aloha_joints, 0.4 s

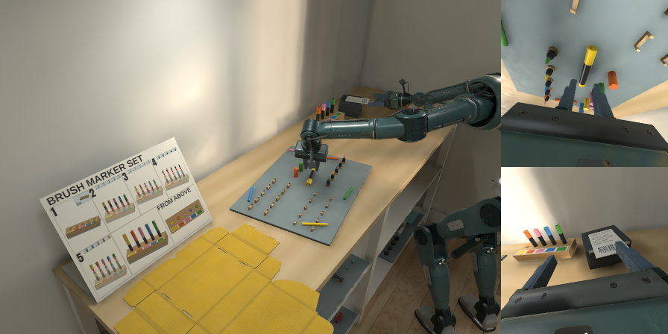R joints 78 -10 -112 43 -54 -14 -28, 661 209 109, 67 72 -18, 74 -68 0, 110. L joints 96 104 -110 52 123 -79 -93, 226 730 69, 34 -25 -91, 58 82 0, 30. Torso joints 354. Base. Camera -837 1265 795, 82 -23 -53, -27 -96 0
[1.674, 1.818, -1.911, 0.901, 2.145, -1.378, -1.629, 0.27, 1.361, -0.176, -1.957, 0.752, -0.934, -0.236, -0.491, 1.00, 0.354, 0.000, 0.000, 0.000]

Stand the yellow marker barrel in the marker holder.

[1.685, 1.800, -2.010, 0.886, 2.210, -1.322, -1.665, 0.27, 1.361, -0.176, -1.958, 0.753, -0.934, -0.236, -0.492, 1.00, 0.354, 0.000, 0.000, 0.000]
